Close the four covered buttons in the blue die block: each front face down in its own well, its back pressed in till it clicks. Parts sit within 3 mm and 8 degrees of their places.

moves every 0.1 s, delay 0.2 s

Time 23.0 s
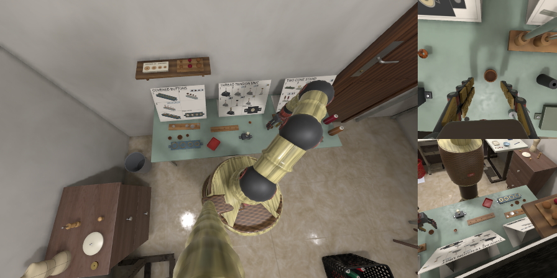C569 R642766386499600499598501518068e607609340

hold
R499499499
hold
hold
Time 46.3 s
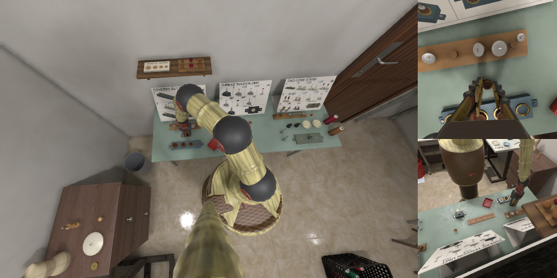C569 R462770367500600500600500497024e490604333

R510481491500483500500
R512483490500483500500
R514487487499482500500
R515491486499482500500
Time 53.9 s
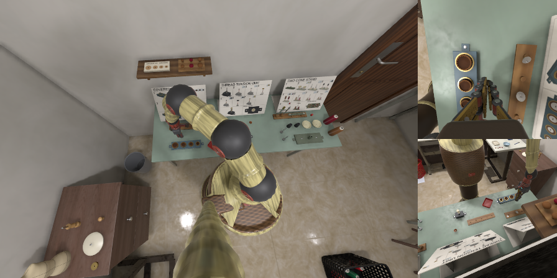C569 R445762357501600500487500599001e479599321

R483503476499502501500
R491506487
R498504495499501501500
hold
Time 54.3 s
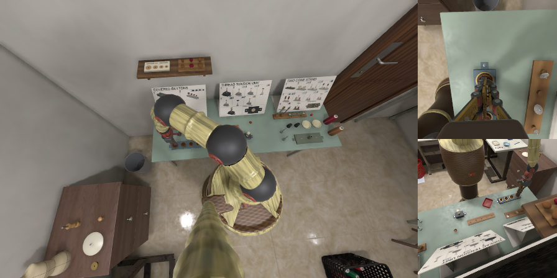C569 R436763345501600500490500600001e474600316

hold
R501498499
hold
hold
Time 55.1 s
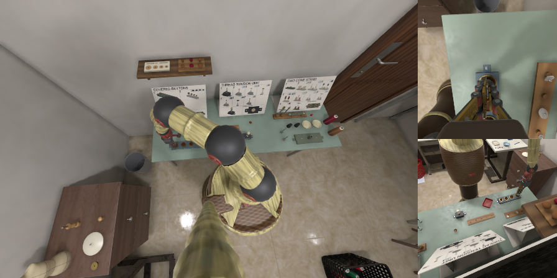C569 R435764344500600500491500600001e474601315

R501508500
R501508499
R501510499
R502510499
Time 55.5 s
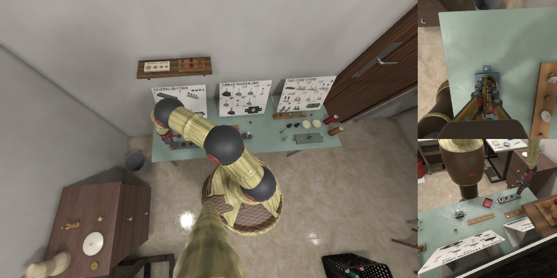C569 R434767344500600500491500600001e472604316

R502509499
hold
hold
R502503499500500500510
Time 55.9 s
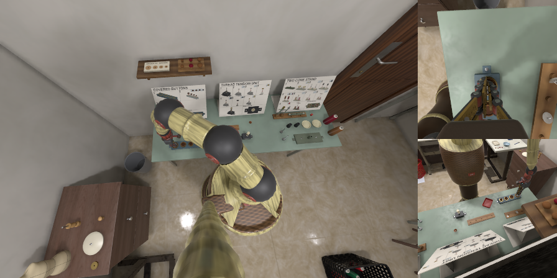C569 R434768345500600500491500600001e471605317

R502500499
R502499499
R502499499501500501500
hold
R502499498
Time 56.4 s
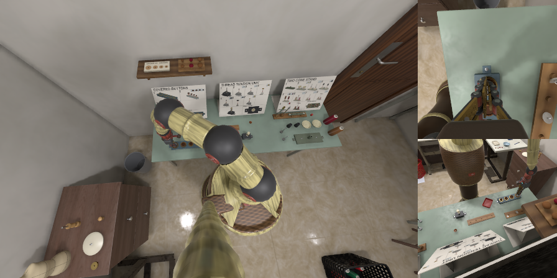C569 R435768344501600499491501600002e473604316

hold
hold
hold
R502492501498504503500
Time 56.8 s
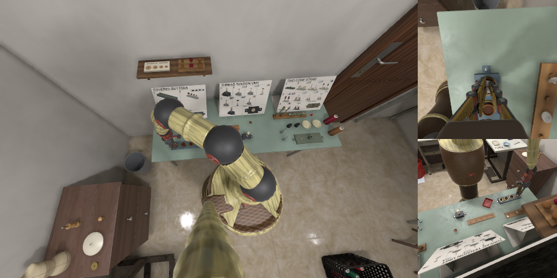C569 R435768344500600500491500600014e473604316

R502485505497508506506
R502482515496511509500
R502485522495513510500
R502491528494514510500
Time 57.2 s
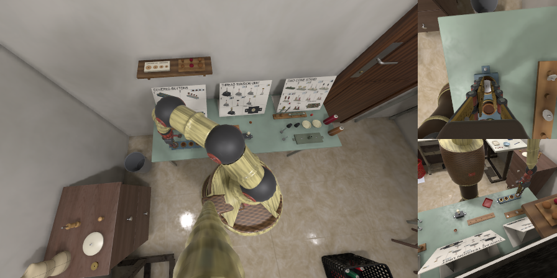C569 R435764346495600498499502600016e477600319

R501496530494515510500
R502499529494515511500
R502498529495514511500
R503497529495514511500
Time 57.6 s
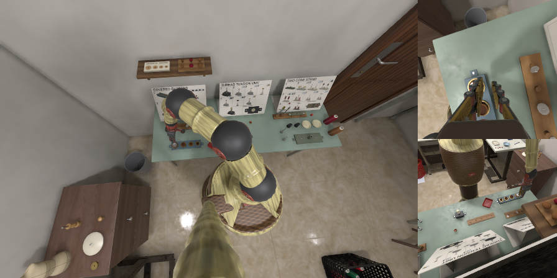C569 R435762357480598492519512598022e486603326

R502497530495514510500
R503498530495514510500
R502498530495515511500
R503498529495515511500
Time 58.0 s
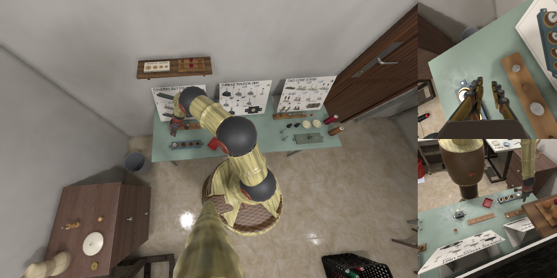C569 R435762370464593491535523591022e495608333

R502497529496514510500
R502500529496514510500
R502504526495514510500
R503508518496512509500
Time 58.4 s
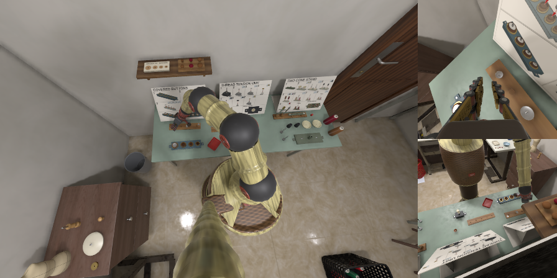C569 R435761383449586494549535580022e502616337

R502509509498508506500
R502506502499504503500
hold
hold
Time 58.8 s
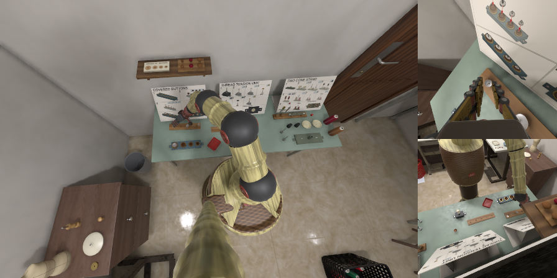C569 R436765389440580497556545570022e506623339

hold
hold
hold
hold
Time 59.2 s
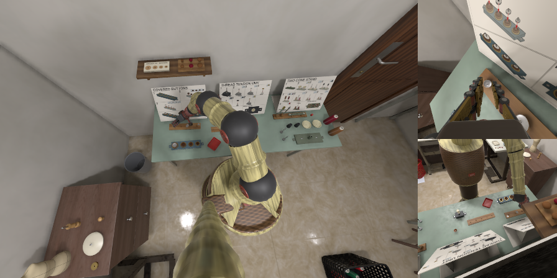C569 R436766390439579498556545569022e506623339

hold
hold
R500498498
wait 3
R499501499496501500492
R497504499493502500500
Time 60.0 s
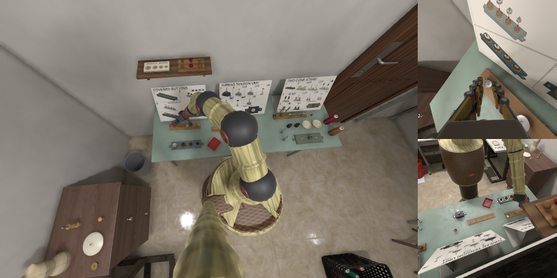C569 R435766389439580498556545569022e506623339

R498504500
R499501500498501500500
R499500499
R497502497
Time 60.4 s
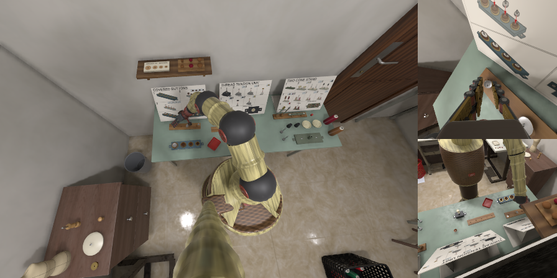C569 R434768389439579493558549565022e505626341

R497504498
R497503499
R498501499501500500482
hold
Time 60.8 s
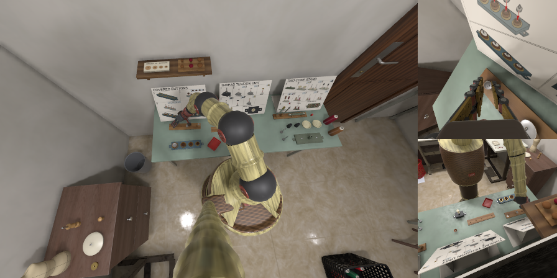C569 R433770389440579493558549565015e504628341

R501499498500500500500
hold
hold
hold
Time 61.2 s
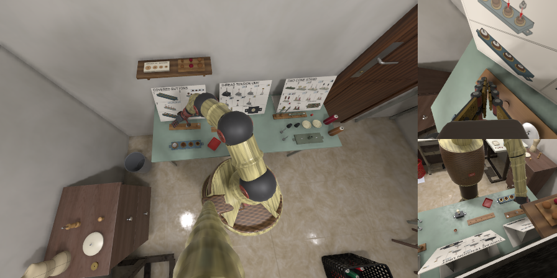C569 R432770389440580494558549565002e503628341

hold
R501495499500504496500
R501491498500507492500
R501489497500508490500
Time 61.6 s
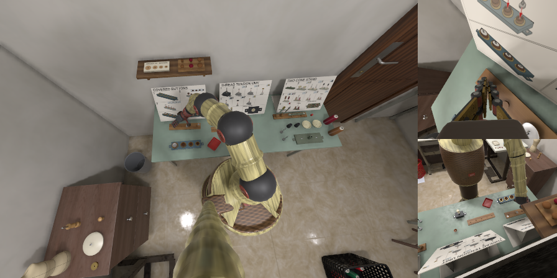C569 R432770389440580494559549564001e503627341

R501489496500508490500
R502490496500509490500
R502490496499510489500
R503490496499511489500
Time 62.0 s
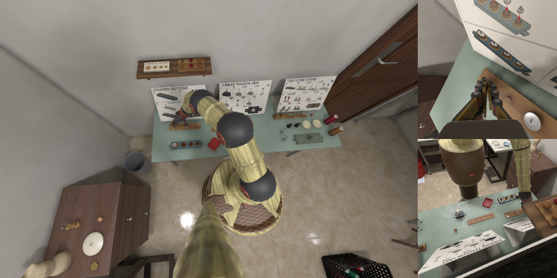C569 R433767389451587500572540557001e497617339

R502489495499510490500
R504491494500510490500
R505492493500510490500
R505494493499510491500
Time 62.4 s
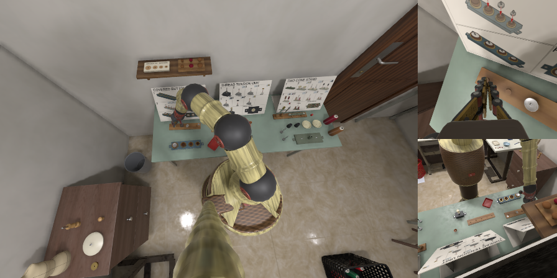C569 R433763387465593506585529544001e490608338

R505494493499510491500
R506496492499510491500
R506497492499510492500
R507497492499510492500
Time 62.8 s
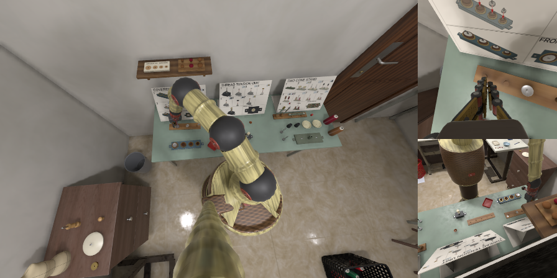C569 R435761385478597509593518531001e483602338

R508497492499511492500
R510497490499514496500
R513498488500517500500
R515499487500518503500
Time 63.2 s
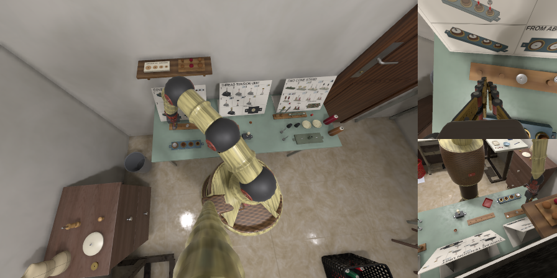C569 R437761382490599510598508516001e480600336

R514499486499518503500
R514499486498518503500
R514499486498518502500
R514499486498518502500
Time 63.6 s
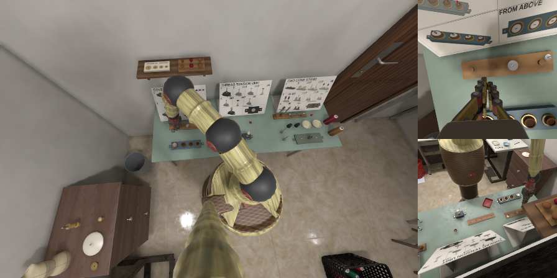C569 R443761377490599512599511490001e480597334

R514499486498517502500
R515499486498517502500
R514498487498517502500
R514499486497517501500
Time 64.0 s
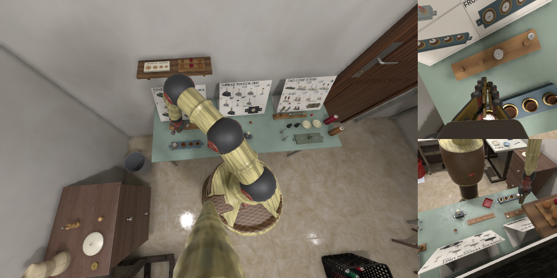C569 R448761371490599512593514465001e482594334

R514499485497517501500
R514499485497518500500
R514498486497518500500
R515499485497517500500
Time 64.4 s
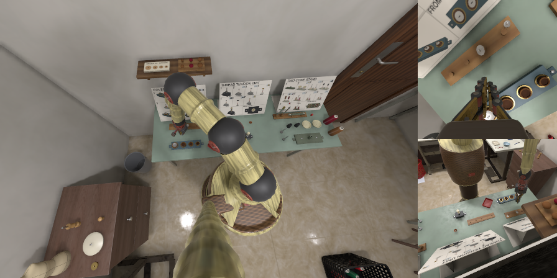C569 R454761365490599510581514442001e483593333

R514499486497517500500
R514499486497517500500
R514499485497517500500
R514499484497517499500
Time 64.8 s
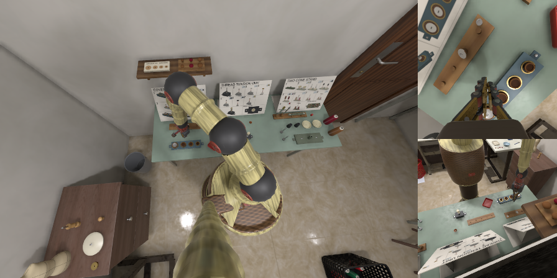C569 R459762360493599508563511423001e483591332

R513498485496517499500
R513498485497517499500
R514498485497517499500
R514499484497517498500
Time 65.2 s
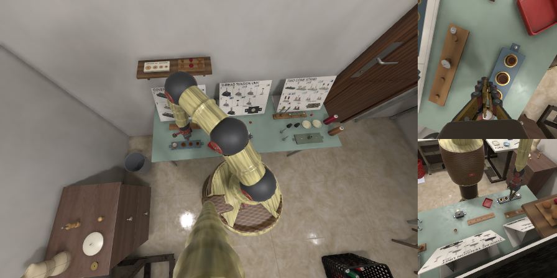C569 R464762354496600505542506409001e484590332

R513500485497517498500
R510503488497516498500
R508506492498513498500
R504504496499507499500
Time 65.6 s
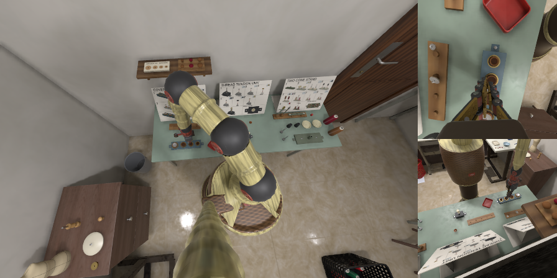C569 R469762348499600501518502402001e484590331

R502501498
hold
R501498499500500500500
hold
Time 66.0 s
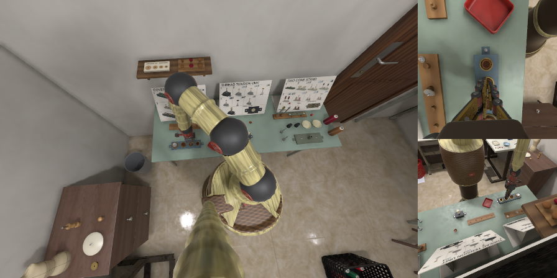C569 R471764346500600500509500400001e483591332

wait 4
R501498500
hold
hold
hold
R502502500
R502506501
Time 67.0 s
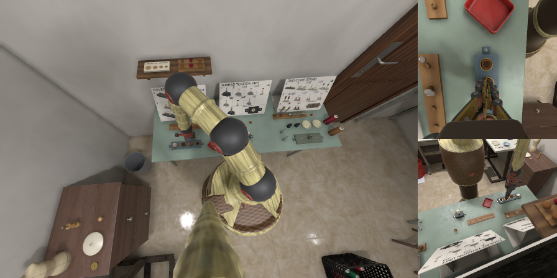C569 R471764347500600500509500400001e483591332

R502509501
R501509500
R502509499
R501509499
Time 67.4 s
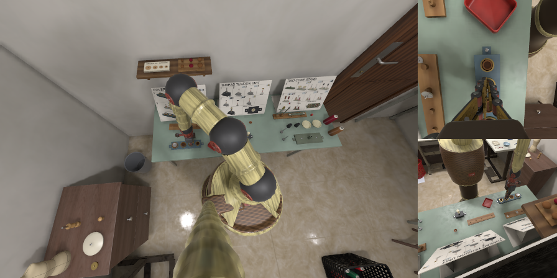C569 R471767347500600500509500400001e483595333

R500509499
hold
hold
R500504499500500500510
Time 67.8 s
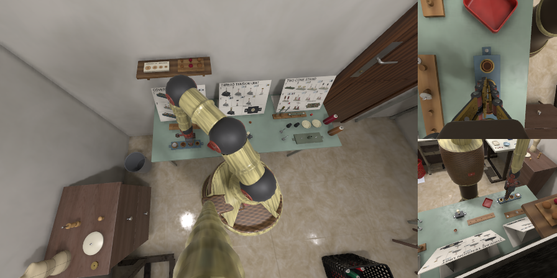C569 R470768348500600500509500400001e482596334

R500500499
R500499499
hold
hold
hold
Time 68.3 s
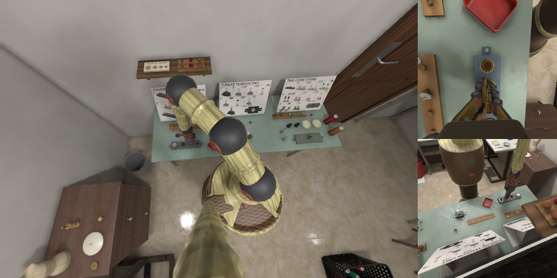C569 R471768347501600500509500400005e483595333

hold
hold
R500492502501503498500
R498484507502506495508
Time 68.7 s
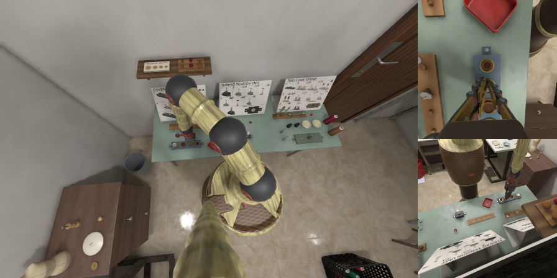C569 R471768347500600500509500400014e483595333

R494482518503509492500
R491486527503511489500
R488492534503512488500
R485496538504513488500
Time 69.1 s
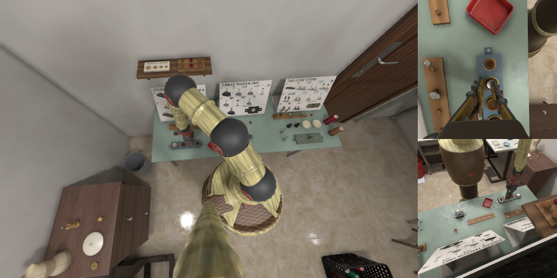C569 R469763352509600502500502400016e482593330

R486499539504513487500
R485498539504513487500
R486498538504513488500
R486498537504513488500
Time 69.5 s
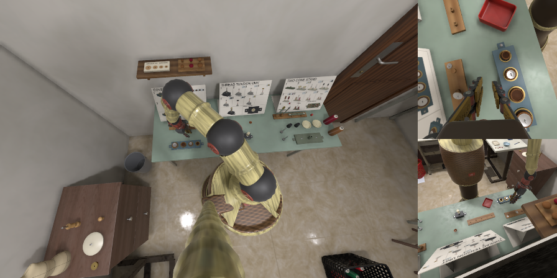C569 R463762368527596503482508402024e478603332

R489499530504510490500
R491499522503507493500
R494499517503506494500
R495501515503506495500
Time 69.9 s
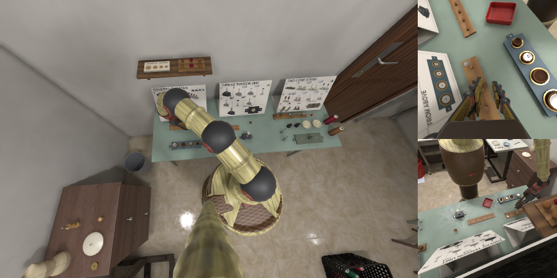C569 R458762383543590501468517407024e475617334

R497506510502505495500
R499507505501503497500
hold
R501500499501500500500
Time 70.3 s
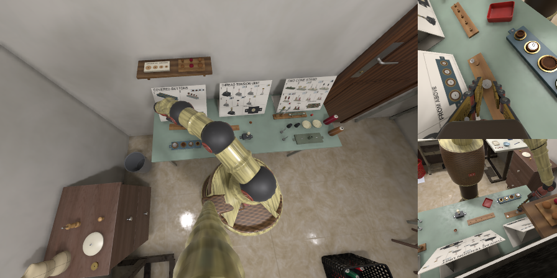C569 R455764389549587500462521410024e478636332

hold
hold
hold
hold
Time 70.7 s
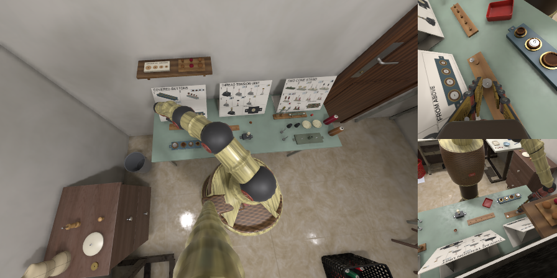C569 R455765389550587500462522410024e479637330

Re509532491
hold
hold
hold
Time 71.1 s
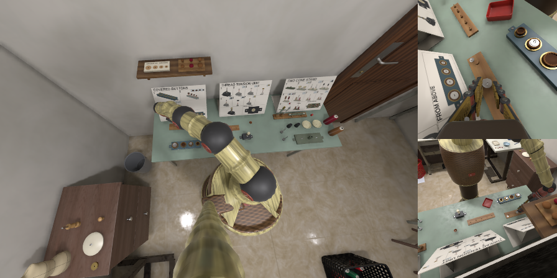C569 R455765389550587500462522410024e479637330

hold
R502497499
hold
Re509531491
Re509532491
Re509532491
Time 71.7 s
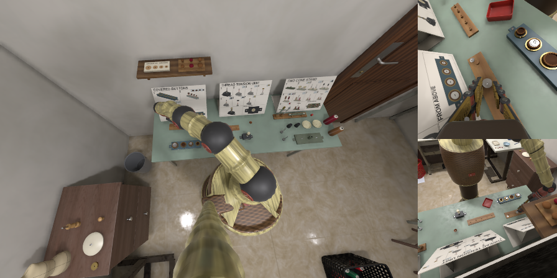C569 R456765389550587500462522410024e479637330

Re508530492
hold
R502498498500500500490
R504502499500501499500
R506507500
R508510499500501499500
R506507500501501500482
R505504499501500500500
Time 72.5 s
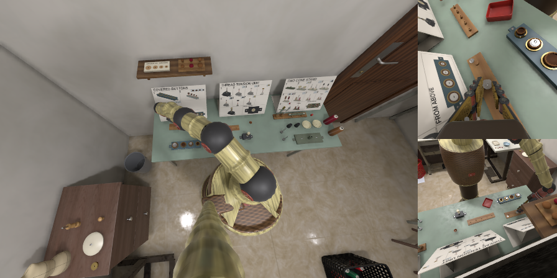C569 R457767389551586499461522411015e480642330

R503500499
Re506527493
Re506527494
Re506527494
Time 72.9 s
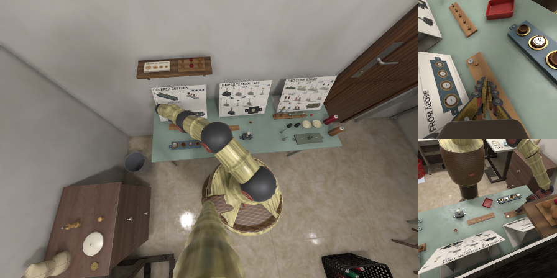C569 R458769389551586500461523411002e481645329

R502498499
Re507527494
Re507527494
Re506527494
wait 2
R501490497499497503500
R501482493498494506500
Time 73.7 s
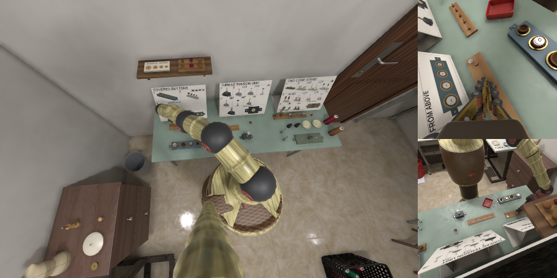C569 R458769389551586500461523411001e481645329

R500477484498492508500
R500480474497490509500
R499487466496489511500
R499493462496488512500
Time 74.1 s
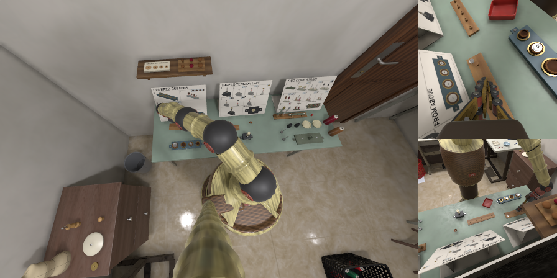C569 R458763384543590503468518407001e485628324

R499498459496488512500
R498499459496487512500
R499499459495487512500
R499498459495487513500
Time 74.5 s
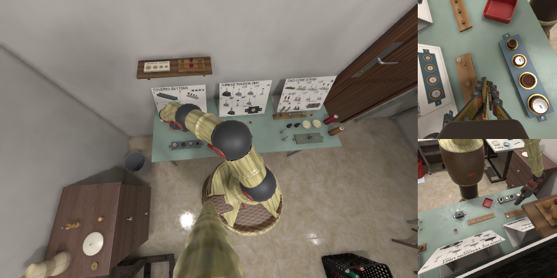C569 R457761369527596505483510402001e489613317

R499498460496488512500
R499499463496489512500
R499502471496491509500
R499506482497493507500
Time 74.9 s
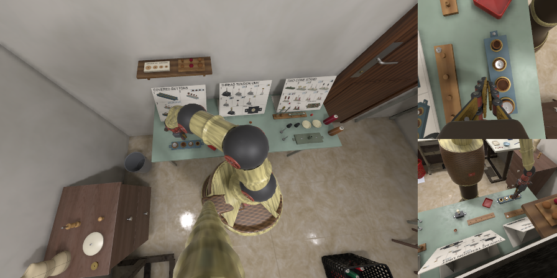C569 R456761352509600503500503400001e494604310

R500506492498496504500
hold
hold
hold
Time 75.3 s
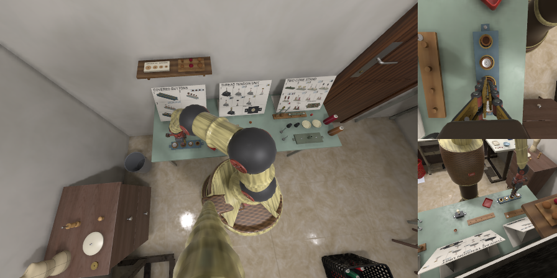C569 R455764346500600500509500400001e495604310

hold
hold
hold
hold
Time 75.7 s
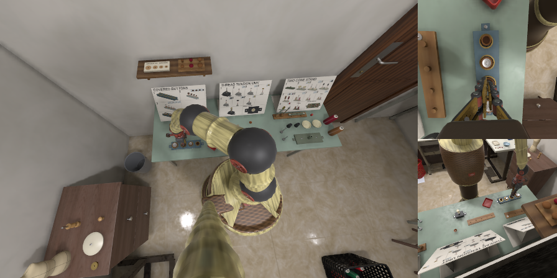C569 R455764346500600500509500400001e495604310

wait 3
R500502499
R500506499
R501509499
R501509499
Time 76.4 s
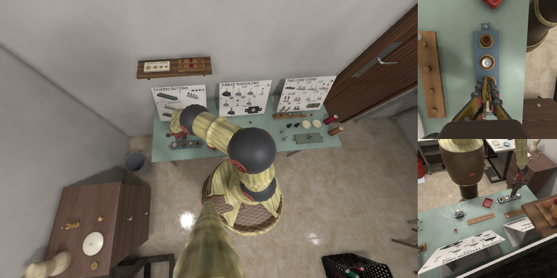C569 R455765346500600500509500400001e494605310

R501509499
R501510499
R502510499
hold
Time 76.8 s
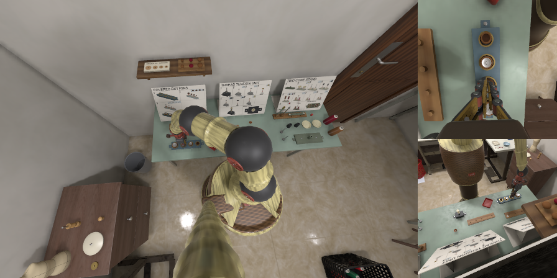C569 R454767347500600500509500400002e493608311

hold
R502503499500500500510
R502500499
R502499499
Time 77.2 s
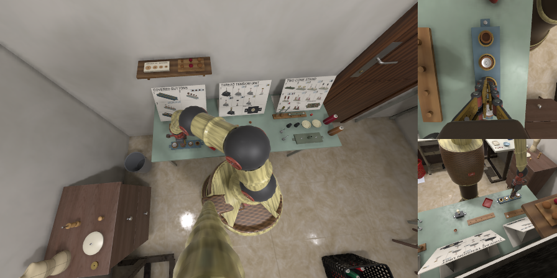C569 R454768347500600500509500400001e493608312

hold
hold
hold
hold
